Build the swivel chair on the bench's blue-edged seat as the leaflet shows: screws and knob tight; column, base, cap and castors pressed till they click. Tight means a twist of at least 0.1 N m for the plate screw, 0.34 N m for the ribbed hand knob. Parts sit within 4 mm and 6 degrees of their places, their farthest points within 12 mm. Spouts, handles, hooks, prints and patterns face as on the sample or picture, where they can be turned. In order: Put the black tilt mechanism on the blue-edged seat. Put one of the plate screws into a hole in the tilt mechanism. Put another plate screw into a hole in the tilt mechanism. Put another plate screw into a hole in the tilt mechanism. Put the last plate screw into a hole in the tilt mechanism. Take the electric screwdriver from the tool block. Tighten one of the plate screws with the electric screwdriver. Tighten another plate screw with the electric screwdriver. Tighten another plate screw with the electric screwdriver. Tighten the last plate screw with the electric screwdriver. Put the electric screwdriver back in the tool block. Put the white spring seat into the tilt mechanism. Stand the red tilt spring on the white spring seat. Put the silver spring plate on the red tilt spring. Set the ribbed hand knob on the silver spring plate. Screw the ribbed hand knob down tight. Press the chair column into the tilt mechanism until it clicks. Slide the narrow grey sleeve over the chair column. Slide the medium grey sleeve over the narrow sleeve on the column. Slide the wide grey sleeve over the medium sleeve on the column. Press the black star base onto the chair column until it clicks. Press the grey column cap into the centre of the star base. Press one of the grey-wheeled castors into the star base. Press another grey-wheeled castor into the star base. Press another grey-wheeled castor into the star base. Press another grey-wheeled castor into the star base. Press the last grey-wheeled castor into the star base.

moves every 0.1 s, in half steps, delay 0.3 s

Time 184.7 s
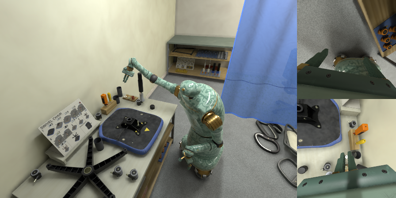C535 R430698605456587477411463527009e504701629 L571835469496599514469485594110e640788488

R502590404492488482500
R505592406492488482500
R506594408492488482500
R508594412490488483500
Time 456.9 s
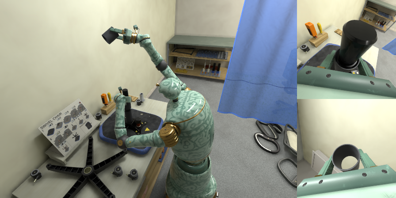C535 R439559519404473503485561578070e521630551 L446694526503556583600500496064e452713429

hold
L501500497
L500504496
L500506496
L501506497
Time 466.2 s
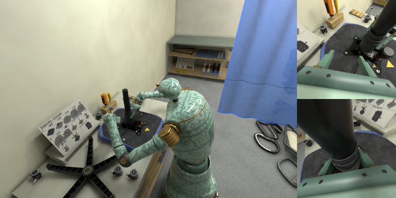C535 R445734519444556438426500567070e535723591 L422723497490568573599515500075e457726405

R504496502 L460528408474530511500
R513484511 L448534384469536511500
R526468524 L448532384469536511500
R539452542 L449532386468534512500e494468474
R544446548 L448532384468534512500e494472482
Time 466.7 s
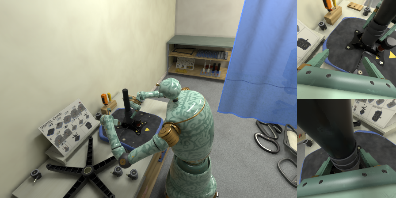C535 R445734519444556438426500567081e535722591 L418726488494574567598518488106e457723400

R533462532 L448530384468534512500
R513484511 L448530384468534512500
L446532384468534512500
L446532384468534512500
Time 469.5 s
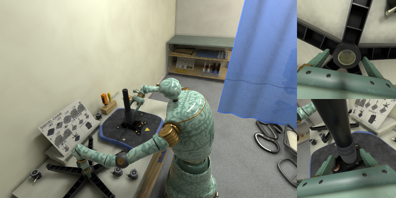C535 R454723529444556438426500567081e543715598 L384766411499600500552500415087e454715396

L501482502502500499490
L501454502
L500422500
L500396500
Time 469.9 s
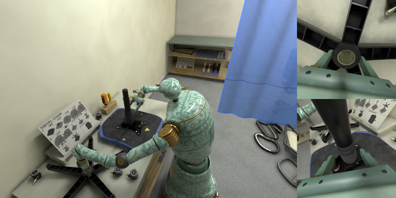C535 R454723528444556438426500567081e543715598 L384766410500600500552500415081e455715396

L500380500
L500378500
L498378501
L500406500
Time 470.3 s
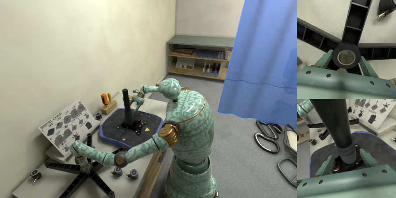C535 R454723528444556439426500567081e543715598 L384754411502600500553499415081e453711395

L500446500
hold
hold
hold
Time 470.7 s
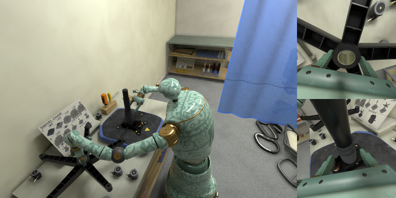C535 R454723528444556438426500567081e543715598 L384733411501600500552500415081e451700396

hold
L503486501
L503486501
L503486501
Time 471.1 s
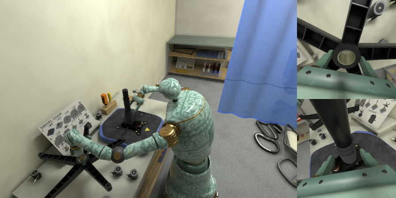C535 R453723528444556438426500567081e543715598 L384732411500600501552500415081e451700395

hold
hold
hold
R523458512501502509500 L536468507505510509500e520498439
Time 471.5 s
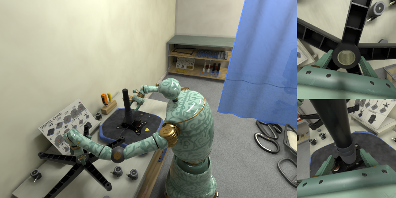C535 R453723528444556439426500567081e543715598 L384731411500600501552500415081e451700395

R545418525502502515500 L571448514510520513500e543492391
R558398528502502520500 L593440520512528512500e548484396
R556402528502504520500 L587446530510530508500e537486429
R551406528501504518500 L572460539506532506500e524490458
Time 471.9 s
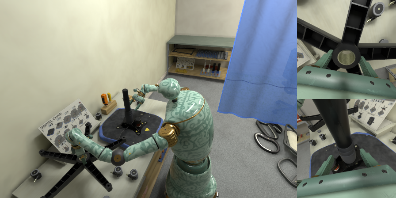C535 R456718530442554439427497568081e545714599 L387729412496600502548504413081e452700391

R554406529504504519500 L560466543505534504500e513490479
R557402527505504520500 L552468546504536502500e506488490
R556406525504504519500 L545474545502534503500e501484497
R550418522503504517500 L539480547499532503500e496488505
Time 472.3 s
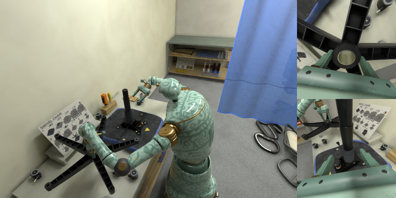C535 R467698537433547442430486570081e556705605 L404720419491599509526512404081e460698374

R542430517504504514500 L537482543499530503500e495492507
R527458510502502508500 L525486527501520502500e496496505
R511482503 Le500496500
hold
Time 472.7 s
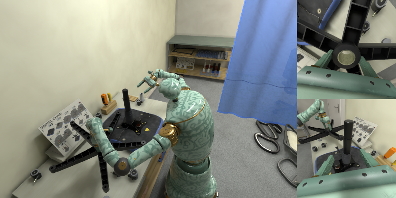C535 R478679542425539446435475572081e569695608 L413717428492599512501512401081e460696374

hold
hold
hold
R504500500
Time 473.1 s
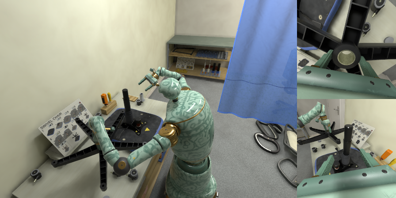C535 R479676543424538447436473572081e572693608 L414717430492599513495512401081e460696374

L502492499
hold
hold
hold
L503488501
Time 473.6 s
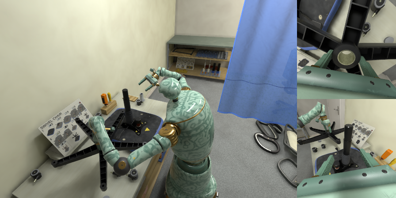C535 R480676543424538447436473572081e572693608 L414717431492599513495512401081e460696374

R504492500 L504482500e502488496
R507482500499500503500e501490497 L504474500e504470495
R508470498e502482496 L506462499501500502500e507458496
R506462499e501472495 L506452499e509452499
R506454499e498466492 L503444498e511446503
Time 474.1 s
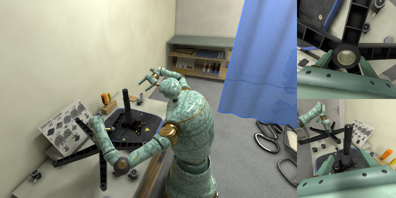C535 R480675543424538447436473572081e572692608 L414716431492599513495512401081e460695374

R506448499e498460492 L503438498501500502500e509440504
R504450500e498460492 L504440500e509442504
R504454500e500462493 L504448500e509450504
R503458501e502462492 L503452501e509452507
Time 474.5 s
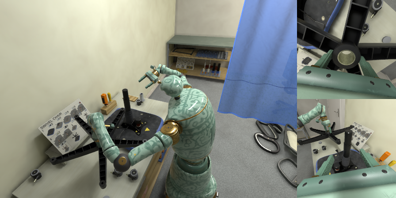C535 R480668543424537446436473572081e572687607 L415709430492599513495513401081e462686374

R503454501501500502500e502460492 L502446499e509448507
R504456500e505460493 L503446498e509448507
R504458500e505460493 L504448500e510450506
R503456501e502458492 L504448500e509450507
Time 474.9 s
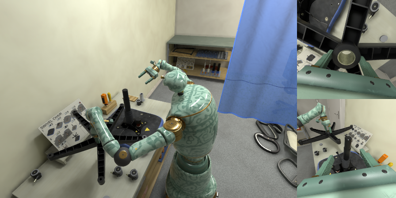C535 R481658543424537447436473572081e572679605 L415699431492599513495513401081e464675375

R503456501e502458492 L502448499e509450507
R504456500e502458492 L502448499e509450507
R503454501e502458492 L503446501e509448507
R503454501e502456492 L504444500e509448507
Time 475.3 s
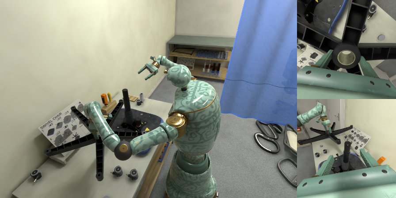C535 R481648543424537447436472572081e573670603 L415689430492599513495513401081e466665376

R504458500e505458493 L504448500e509452507
R503458501e505458493 L503450501e509452507
R503456501e502458492 L503448501e509448507
R503452501e500456493 L503444498e507446508
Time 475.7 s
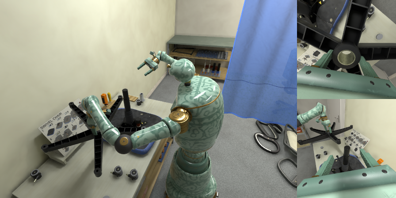C535 R481639543424537447436472572081e573661602 L415680430492599513495513401081e468655378

R503454501500500500500e500458493 L503446498e507450508
R504458500e503458494 L503450501e507452508
R503458501e503458494 L503450501e507450508
R503458501e503458494 L503448501500500500500e505450509
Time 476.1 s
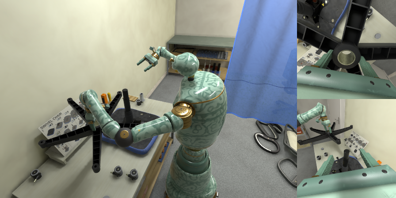C535 R480630543424537447436472572081e574652600 L414671430492599513495513401081e469645379

R503460501e501460495 L503452501e505454509
R503466501499500498500e501466495 L502458499e506458506
R501472502e503468494 L502464499e507462505
R503482501e504478495 L504474500e505476504
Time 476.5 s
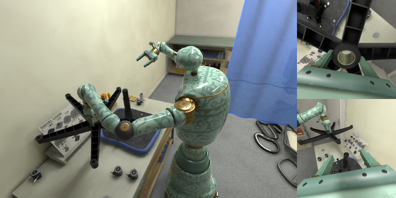C535 R480621543424537446436472572081e575643599 L414662431492599513495513401081e471635381

L504482500500500500500e502490503
R503498501 L503490501e499496503
R501496502 Le500494500
hold
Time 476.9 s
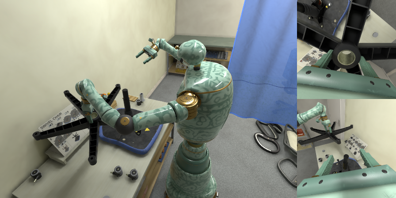C535 R480615543425537446436473572081e575637597 L414657431492599513495513401081e472628382

hold
hold
B503497499
B508492496
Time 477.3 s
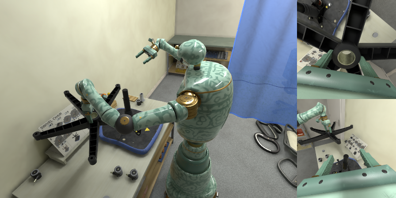C535 R479616543425538446436473572081e575637597 L414657431492599513495512401081e472628383

B512488494
B512488494
B508492496
hold
